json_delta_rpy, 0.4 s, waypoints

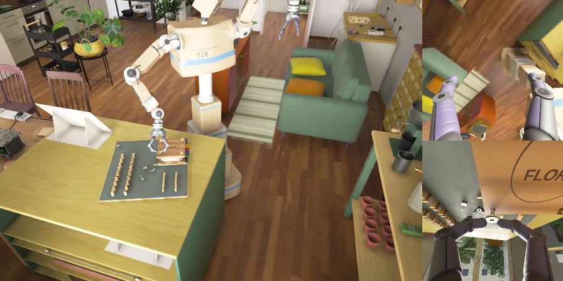R 408 -526 94, 48 -25 -84, 46 89 0, 16, tips 0 -18 130, 0 15 131. L 338 424 615, 0 0 -100, 0 -100 0, 126, tips 0 75 146, 0 -74 147. Base. Camera 1720 -840 1241, -69 35 -63, 46 89 -1

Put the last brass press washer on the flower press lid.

{"right": {"position": {"x": -0.1, "y": 0.6, "z": -1.2}, "rotation": {"roll": -0.4, "pitch": -1.0, "yaw": 0.1}, "grip": 0.01, "thumb": {"thumb_x": 0.0, "thumb_y": 2.0, "thumb_z": -1.4}, "index": {"index_x": 0.0, "index_y": -4.0, "index_z": -2.2}}, "left": {"position": {"x": 0.5, "y": 0.4, "z": -0.3}}, "base": {"forward": -0.3, "left": -0.4, "turn_left": 0.0}}
